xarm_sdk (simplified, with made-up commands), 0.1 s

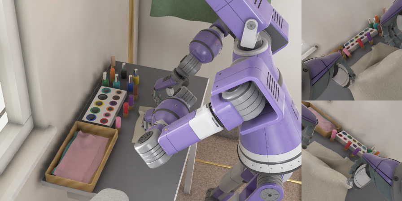R 342 -222 53, -7 0 -100, 100 -1 -7, 14, tips 15 35 124, 21 65 125, 4 64 125, -13 63 122. L 338 -44 55, -1 0 -100, -100 0 1, 0, tips 12 -41 122, 19 -52 126, 4 -55 124, -13 -47 122. Base. Camera 66 1254 1281, 17 -76 -63, -97 -25 4
right.set_servo_cartesian([341.6, -221.9, 53.5, -175.8, 0.1, 89.7])
right.set_gripper_position(128)
right.move_thumb(15.4, 35.1, 123.6)
right.move_index(20.9, 64.9, 124.8)
right.move_middle(4.3, 64.2, 124.9)
right.move_ring(-12.8, 63.4, 122.0)
left.set_servo_cartesian([337.7, -44.4, 54.7, 179.7, 0.0, -90.3])
left.set_gripper_position(0)
left.move_thumb(12.4, -40.8, 122.1)
left.move_index(18.8, -52.2, 126.1)
left.move_middle(4.1, -55.1, 123.5)
left.move_ring(-12.9, -47.4, 122.0)
base.move(0.0, 0.0, 0.0)

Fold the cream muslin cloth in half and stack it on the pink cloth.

right.set_servo_cartesian([348.1, -222.4, 53.6, -171.2, -0.3, 89.7])
right.set_gripper_position(255)
right.move_thumb(15.2, 25.0, 124.5)
right.move_index(20.8, 69.3, 125.6)
right.move_middle(4.3, 68.6, 124.8)
right.move_ring(-12.7, 68.6, 122.0)
left.set_servo_cartesian([337.7, -44.4, 54.5, 179.6, 0.0, -90.3])
left.move_thumb(16.4, -51.8, 118.1)
left.move_index(19.4, -36.5, 119.9)
left.move_middle(4.1, -53.7, 122.9)
left.move_ring(-12.9, -47.3, 122.0)
base.move(0.0, 0.1, 0.0)
